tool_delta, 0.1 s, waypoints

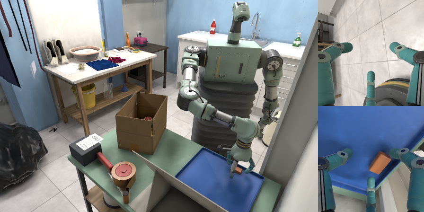R 370 732 681, 0 100 0, 65 0 76, 78, tips 0 -47 147, 41 24 146, -40 23 146. L 752 1091 1448, 0 61 79, 85 43 -32, 80, tips 0 48 147, 41 -24 146, -42 -24 146. Base. Camera 1544, 1 50 87, 100 -1 0

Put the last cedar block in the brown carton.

R500500511500500500494t500504500i494497500m505497500 L500500500500500500501t500499500i501500501m500500500 B500500500
